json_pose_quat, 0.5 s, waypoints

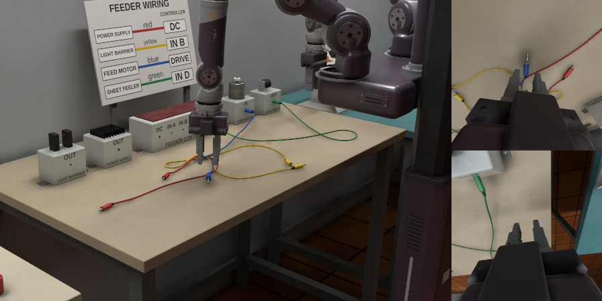R 454 -322 104, 0 0 -100, 1 -100 0, 28. L 311 399 59, 0 0 -100, 84 54 0, 30. Base. Camera -676 1542 613, 60 -73 -33, -77 -64 2
{"right": {"position": [0.454, -0.322, 0.104], "rotation": [0.002, -1.000, -0.004, -0.001], "gripper": 0.028}, "left": {"position": [0.311, 0.399, 0.059], "rotation": [0.001, -0.479, -0.878, 0.001], "gripper": 0.030}, "base": [0.000, 0.000, 0.000]}

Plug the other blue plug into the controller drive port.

{"left": {"position": [0.310, 0.398, 0.056], "rotation": [0.002, -0.463, -0.886, 0.001]}}
